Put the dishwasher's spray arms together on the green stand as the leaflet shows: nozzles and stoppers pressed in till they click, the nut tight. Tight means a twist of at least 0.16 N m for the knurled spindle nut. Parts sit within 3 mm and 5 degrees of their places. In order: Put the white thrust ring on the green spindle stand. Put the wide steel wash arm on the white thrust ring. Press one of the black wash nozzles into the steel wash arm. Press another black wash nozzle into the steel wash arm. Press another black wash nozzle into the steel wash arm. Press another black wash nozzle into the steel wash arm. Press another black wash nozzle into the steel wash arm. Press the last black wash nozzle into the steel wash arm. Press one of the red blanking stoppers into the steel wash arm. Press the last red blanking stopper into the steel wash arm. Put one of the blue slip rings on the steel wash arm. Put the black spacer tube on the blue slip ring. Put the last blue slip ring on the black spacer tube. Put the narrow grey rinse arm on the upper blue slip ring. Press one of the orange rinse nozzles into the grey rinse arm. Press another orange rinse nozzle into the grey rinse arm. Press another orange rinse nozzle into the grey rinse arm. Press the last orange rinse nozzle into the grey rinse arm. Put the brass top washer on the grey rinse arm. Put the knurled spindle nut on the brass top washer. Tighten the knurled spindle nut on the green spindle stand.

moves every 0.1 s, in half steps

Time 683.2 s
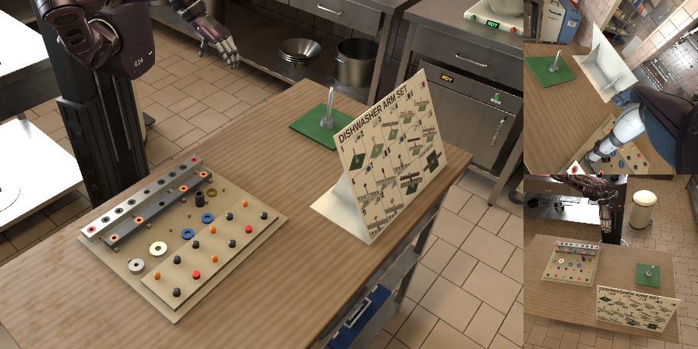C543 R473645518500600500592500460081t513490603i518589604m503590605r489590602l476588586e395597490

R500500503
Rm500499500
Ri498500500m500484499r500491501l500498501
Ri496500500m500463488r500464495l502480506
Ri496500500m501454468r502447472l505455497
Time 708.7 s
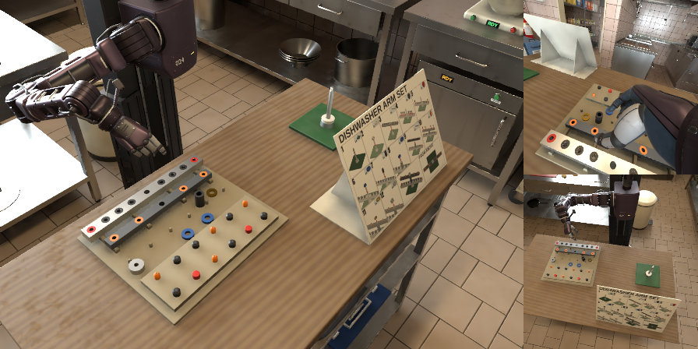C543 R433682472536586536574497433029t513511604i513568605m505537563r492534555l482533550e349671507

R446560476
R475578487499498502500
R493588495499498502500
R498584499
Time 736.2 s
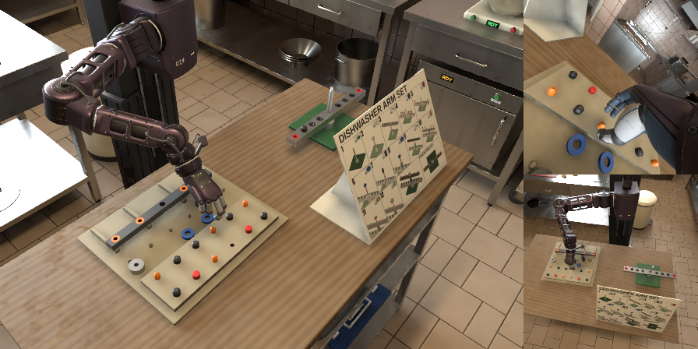C543 R470708442503600498572497431028t513519604i520560606m505560606r492533556l482533550e388650475

R434506406
R436506410
R438508414
R448516431
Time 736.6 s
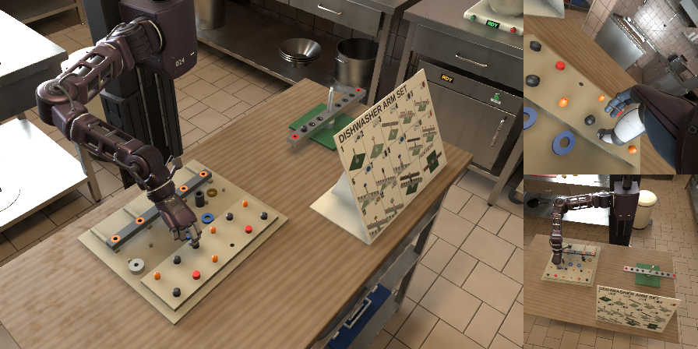C543 R456710424503600498572497431028t513519604i520560606m505560606r492533556l482533550e384652477

R468526455
R483536478
R495540494
R500532500
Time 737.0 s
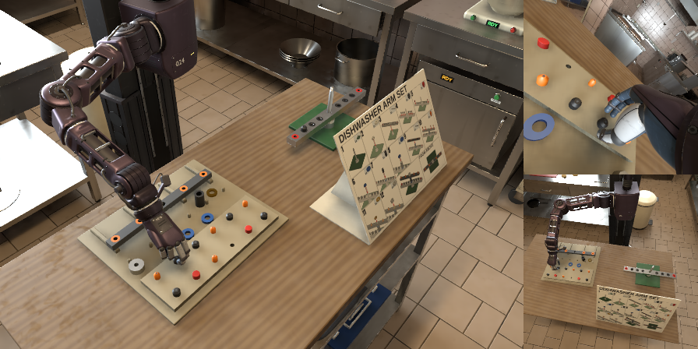C543 R452717417503600498572497431028t513519604i520560606m505560606r492533556l482533550e386653476

hold
hold
hold
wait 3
R502498504
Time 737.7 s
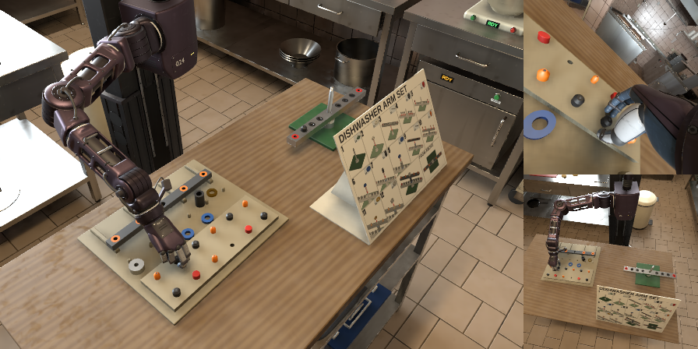C543 R452719417502600498572497431028t513519604i520560606m505560606r492533556l482533550e386653476

hold
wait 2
R497498500t500505500i500494500m500494500
R496498499
R496500499i500494500m500494500
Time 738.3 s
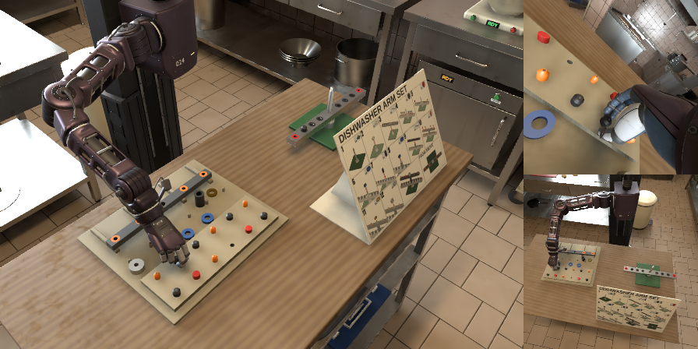C543 R451718417502600498572497431021t513522604i520555606m505555606r492533556l482533550e386653476

Rt500504500i500494500m500494500
Rt500504500i500494500m500494500
Rt500504500i500499499m500499499
Rt500502500m500500499
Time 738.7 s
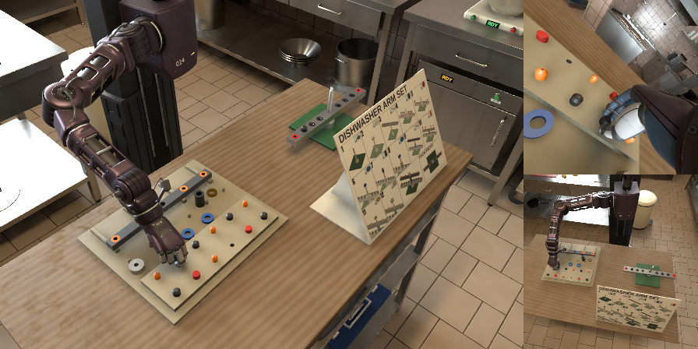C543 R451719417503600498572497431013t513525605i520551606m505551606r492533556l482533550e386653476

R499498504t501507498i499494498m500494498r500500499l500500499
Rt501515495i498489497m500490496r500500498l500500498
Rt502521492i498486496m499487495r500500497
Rl501500498
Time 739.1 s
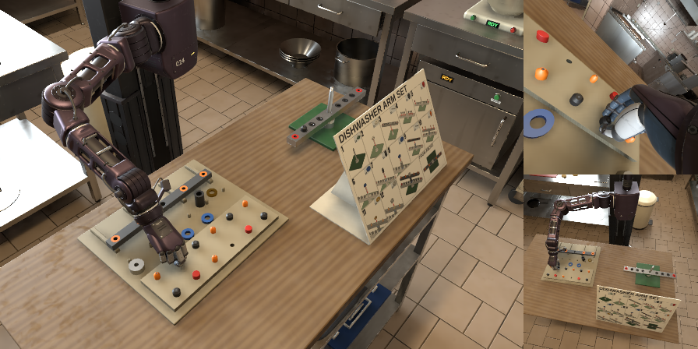C543 R451719417502600498572497431010t513527604i520550605m505550605r492533554l482533549e386653476

R499494504r500500498l501500498
R499476504t502520492r500500498
R503456507r500500498l500500498
R517440527
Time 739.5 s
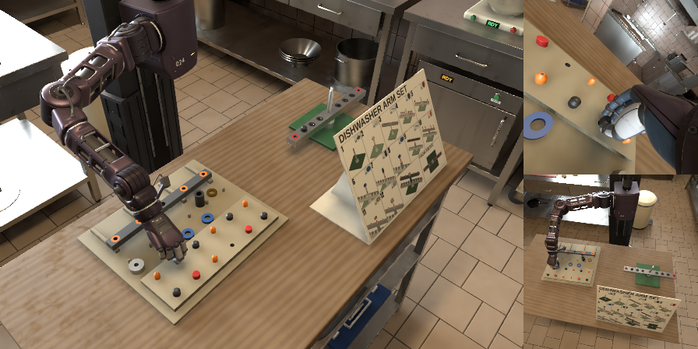C543 R451715417502600498572497431009t513527604i521550606m504549605r492533551l482533546e385653476

R536434553t502517494i498490496m501492496r500500498l500500498
R555450578r500500498
R565472591t502519492i497489495m500491495l500501498
R571488597t502521492i497488496m500490495r500501498
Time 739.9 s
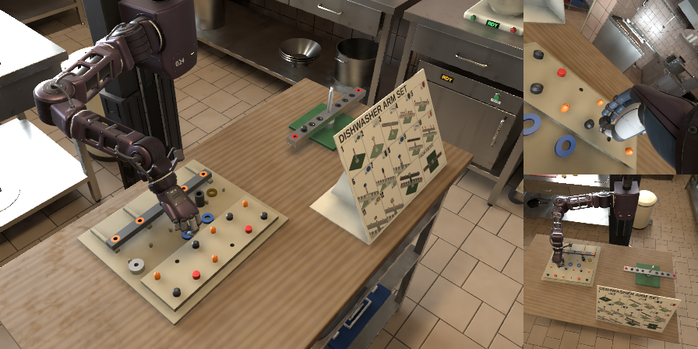C543 R461705430502600497572496431010t513527604i521549605m505549605r492533549l482533544e383652477

R571492600e531486490
R571494600l500501499e537482490
R572492603e549480486
R572494603e559484486
